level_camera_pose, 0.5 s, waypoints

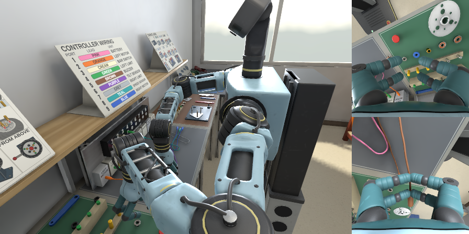R -68 561 590, -1 100 -10, 100 1 -2, 0, tips 19 -5 108, 19 5 108, -19 7 109, -19 -7 109. L -121 489 388, 0 100 1, -64 0 -77, 26, tips 19 21 109, 19 -21 109, -19 -21 109, -19 21 109. Base. Camera 660, -2 44 90, 100 4 0
R483640398499600490600501498000t500500500i500500500m500500500r500500500 L470622347500600501436500423026t500500500i500500500m500500500r500500500 B500500500

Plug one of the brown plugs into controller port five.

R495635424491592462584486447000t500508494i500488489m500487488r500514488 L470622347500600500436500423027i500500499
